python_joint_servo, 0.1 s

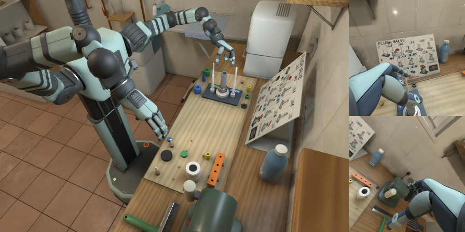R joints 152 28 54 89 67 -23 -31, 537 -187 418, 0 0 -100, 100 0 0, 81, tips 13 -10 103, 18 89 104, 3 90 105, -11 90 102. L joints 144 102 54 109 56 -6 -42, 469 405 224, 25 -63 -73, -93 -36 0, 37, tips 13 -5 105, 12 -73 105, 5 -36 62, -8 -34 55. Torso joints 828. Base. Camera 852 -433 883, -45 49 -75, 80 59 -9
right.servo_j([2.661, 0.485, 0.942, 1.550, 1.168, -0.398, -0.549])
right.gripper.move(0.081)
right.move_thumb(0.013, -0.010, 0.103)
right.move_index(0.018, 0.089, 0.104)
right.move_middle(0.003, 0.090, 0.105)
right.move_ring(-0.011, 0.090, 0.102)
left.servo_j([2.507, 1.782, 0.942, 1.896, 0.972, -0.101, -0.739])
left.gripper.move(0.037)
left.move_thumb(0.013, -0.005, 0.105)
left.move_index(0.012, -0.073, 0.105)
left.move_middle(0.005, -0.036, 0.062)
left.move_ring(-0.008, -0.034, 0.055)
torso.move(0.828)
base.move(0.000, 0.000, 0.000)

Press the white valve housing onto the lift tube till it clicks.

right.servo_j([2.661, 0.484, 0.942, 1.550, 1.168, -0.398, -0.548])
left.servo_j([2.505, 1.735, 0.906, 1.944, 0.926, -0.080, -0.697])
left.move_middle(0.005, -0.037, 0.062)
